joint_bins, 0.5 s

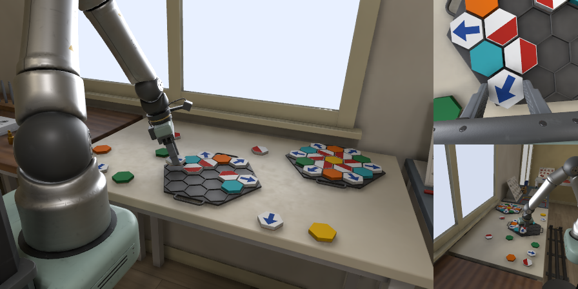R joints -41 32 -36 128 3 20 67, 460 10 886, 15 -26 -95, -87 -50 0, 53. Torso joints 535. Base. Camera -302 -412 1295, 86 33 -39, 37 -93 3

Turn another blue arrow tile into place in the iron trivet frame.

132 135 133 128 132 121 127 157 128 128 128 128
